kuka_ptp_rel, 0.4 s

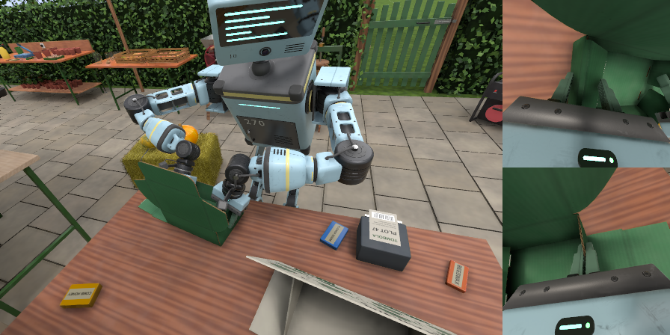R joints 120 48 -111 125 -151 72 -83, 547 -202 48, 72 -2 -70, -3 -100 0, 2. L joints 111 24 -88 97 74 -70 69, 544 14 55, 22 -28 -93, -14 -96 26, 47. Torso joints 370. Base. Camera 941 347 657, -70 -37 -62, -41 91 -9

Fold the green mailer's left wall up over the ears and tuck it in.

R: PTP_REL {A1 0.11, A2 -0.17, A3 0.08, A4 -0.19, A5 0.24, A6 0.01, A7 -0.12}
R: GRIP(0.4)
L: PTP_REL {A1 2.88, A2 -5.28, A3 -6.78, A4 0.39, A5 -9.08, A6 -7.01, A7 8.75}
L: GRIP(38.5)
SET_torso({t1 -0.8})
